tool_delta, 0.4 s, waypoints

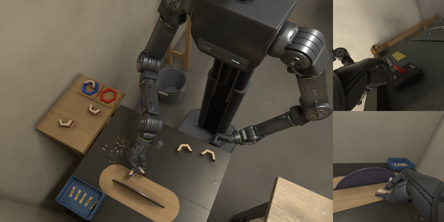R -125 919 247, 18 86 -47, -90 -4 -43, 0, tips 13 31 105, 17 46 106, 5 38 53, -9 35 48, -18 35 43. L 195 1058 376, -66 26 -70, 72 0 -69, 0, tips 28 -65 79, 24 -92 102, 4 -33 53, -8 -31 49, -19 -31 46. Base. Camera 1878, -2 87 49, 100 2 0

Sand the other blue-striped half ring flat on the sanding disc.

R511509509476497539500t505515495i500486494m500501499r500502500l500500500 L500500500500500500500t500499500i500500500m500500501r500499500l501501500 B500500500
